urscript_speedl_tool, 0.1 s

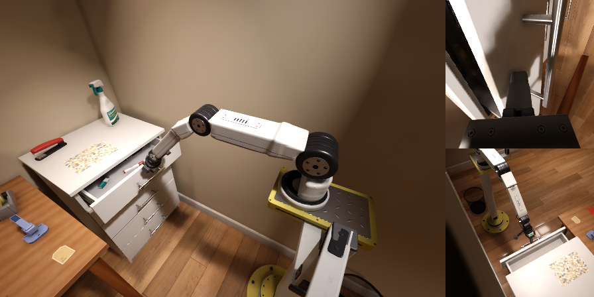R -378 667 641, -52 82 26, 73 58 -36, 0. Camera 740, 0 63 77, 100 0 0

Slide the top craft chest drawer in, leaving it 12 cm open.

speedl(in_tool([0.000, 0.000, 0.000, 0.00, 0.00, 0.00]), a=5)
rq_move(253)
